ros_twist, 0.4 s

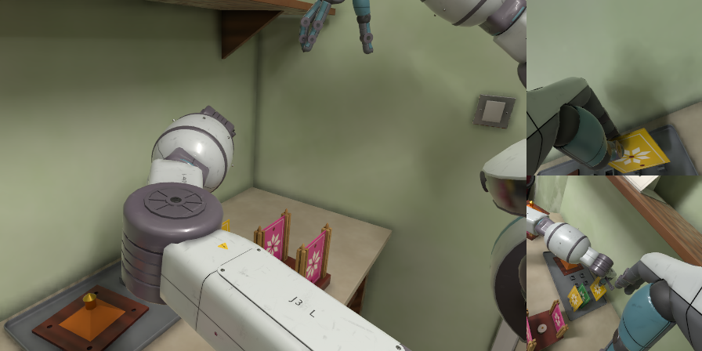R 599 -417 1397, 0 0 -100, 82 57 0, 119, tips 21 -14 152, 30 130 154, 6 130 155. L 938 -218 985, 4 1 -100, -99 -14 -4, 0, tips 21 -46 153, 25 -64 155, 9 -54 81. Base. Camera 283 417 1411, 48 -80 -37, -85 -53 4

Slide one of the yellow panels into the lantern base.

right_twist: {linear: {x: 0.000, y: 0.000, z: 0.000}, angular: {x: 0.00, y: 0.00, z: 0.00}}
right_gripper: {position: 0.119}
right_thumb: {thumb_x: 0.000, thumb_y: 0.000, thumb_z: 0.000}
right_index: {index_x: 0.000, index_y: 0.000, index_z: 0.000}
right_middle: {middle_x: 0.000, middle_y: 0.000, middle_z: 0.000}
left_twist: {linear: {x: -0.012, y: -0.060, z: 0.208}, angular: {x: 0.00, y: 0.00, z: 0.00}}
left_gripper: {position: 0.000}
left_thumb: {thumb_x: 0.000, thumb_y: 0.000, thumb_z: 0.000}
left_index: {index_x: 0.000, index_y: 0.000, index_z: 0.000}
left_middle: {middle_x: 0.000, middle_y: -0.003, middle_z: -0.003}
cmd_vel: {linear: {x: 0.000, y: 0.000}, angular: {z: 0.000}}
